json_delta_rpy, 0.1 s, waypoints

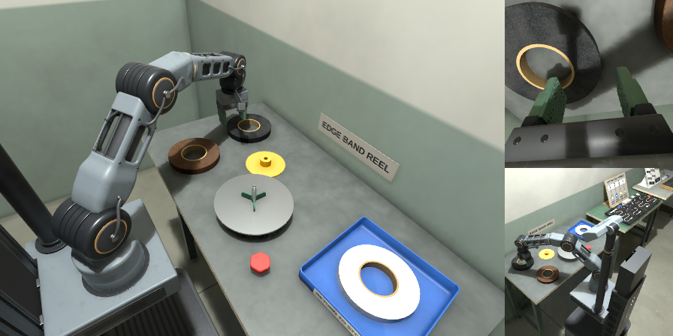R 554 265 892, 0 0 -100, -100 5 0, 66. Base. Camera 136 -482 1421, 42 62 -67, 84 -55 2

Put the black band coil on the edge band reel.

{"arm": {"position": {"x": 5.8, "y": -6.4, "z": -40.2}, "rotation": {"roll": 0.0, "pitch": 0.1, "yaw": 0.0}}, "base": {"forward": 1.0, "left": 0.0, "turn_left": 0.0}}
